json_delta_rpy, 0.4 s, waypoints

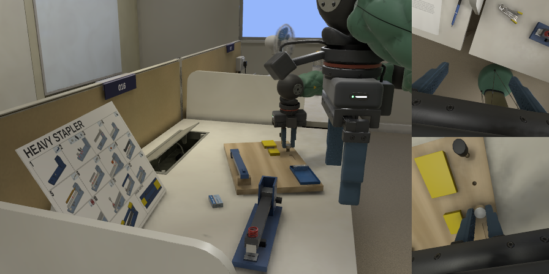R 609 -527 53, -3 -8 -100, -98 -21 4, 20. L 589 370 310, 0 0 -100, 0 -100 0, 110. Camera 678 847 500, 16 -94 -30, -99 -16 0

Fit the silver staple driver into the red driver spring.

{"right": {"position": {"x": 5.8, "y": 36.1, "z": 58.0}, "rotation": {"roll": 0.1, "pitch": -0.1, "yaw": -0.7}, "grip": 0.00}, "left": {"position": {"x": -0.3, "y": -0.3, "z": 0.3}}}
